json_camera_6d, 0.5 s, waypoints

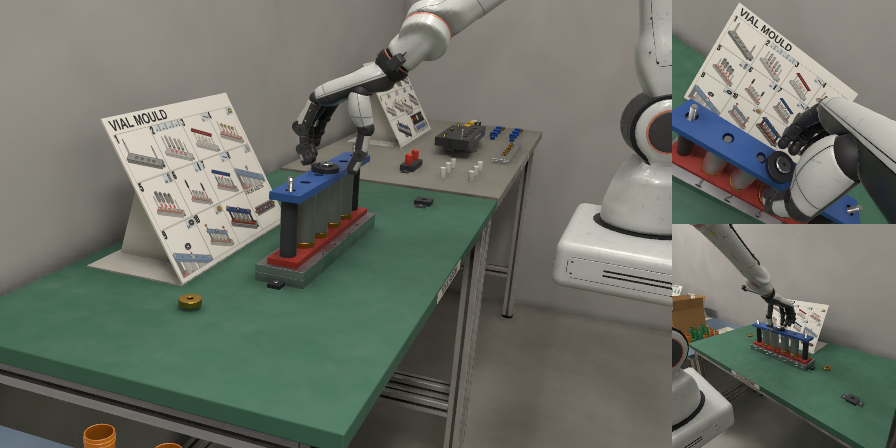R -10 -120 1379, -15 95 28, -93 -23 29, 68, tips 21 22 177, 30 111 178, 6 112 178, -18 118 173, -40 124 155. Base. Camera 480, 5 -95 -30
{"arm": {"position": [-0.010, -0.120, 1.379], "rotation": [-0.345, 0.220, -0.913, -0.927, -0.235, 0.294], "gripper": 0.068, "thumb": [0.021, 0.022, 0.177], "index": [0.030, 0.111, 0.178], "middle": [0.006, 0.112, 0.178], "ring": [-0.018, 0.118, 0.173], "little": [-0.040, 0.124, 0.155]}, "base": [0.000, 0.000, 0.000]}

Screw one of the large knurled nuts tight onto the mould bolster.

{"arm": {"position": [-0.023, -0.136, 1.352], "rotation": [-0.354, 0.219, -0.909, -0.925, -0.229, 0.305], "gripper": 0.068, "thumb": [0.022, 0.022, 0.177], "index": [0.030, 0.111, 0.178], "middle": [0.006, 0.112, 0.178], "ring": [-0.018, 0.113, 0.173], "little": [-0.039, 0.114, 0.155]}, "base": [0.000, 0.000, 0.000]}
